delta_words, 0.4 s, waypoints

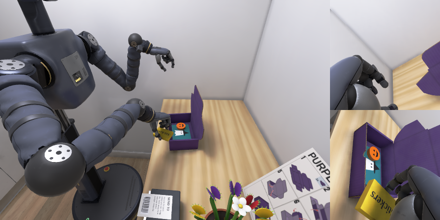R -29 505 538, 27 95 -15, 49 0 87, 33, tips 14 13 124, 15 77 125, 6 45 63, -10 43 56, -22 42 51. L 6 310 862, 35 94 2, -93 35 -5, 18, tips 15 -23 125, 15 -70 125, 6 -43 74, -10 -40 66, -22 -39 60. Base. Camera 660, -2 57 82, 100 4 0

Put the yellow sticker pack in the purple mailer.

R right 5 down 3 near 2 tipaway 0 close 16t502513498i501486498m500500500r500499500l501500500 L right 7 down 2 near 4 tipaway 0 close 1t500500500i500500500m500500500r500500500l500500500 B502500498
